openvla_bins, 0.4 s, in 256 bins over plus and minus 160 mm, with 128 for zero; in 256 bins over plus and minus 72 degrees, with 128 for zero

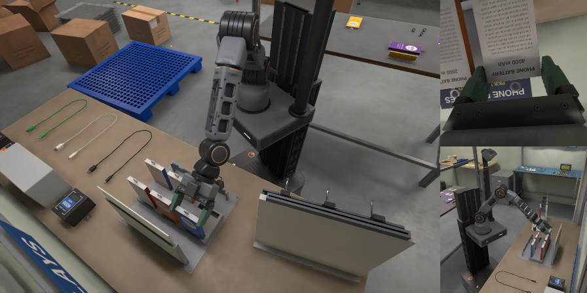R -89 188 673, -38 92 2, 85 36 -39, 82. Base. Camera 786, -7 -64 -77

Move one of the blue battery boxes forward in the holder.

128 128 128 128 128 128 207 128 128 128
